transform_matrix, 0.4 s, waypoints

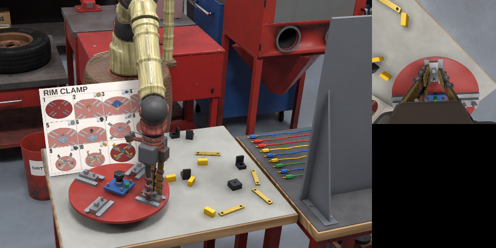R 741 -151 88, 0 0 -100, 66 -75 0, 23. Base. Camera 2006 -618 1041, -81 36 -47, 39 92 4
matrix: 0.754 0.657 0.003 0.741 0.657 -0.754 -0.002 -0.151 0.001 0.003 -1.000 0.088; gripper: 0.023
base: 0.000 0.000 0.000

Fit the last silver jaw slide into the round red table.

matrix: 0.754 0.657 0.003 0.740 0.657 -0.754 -0.002 -0.151 0.001 0.004 -1.000 0.089; gripper: 0.034
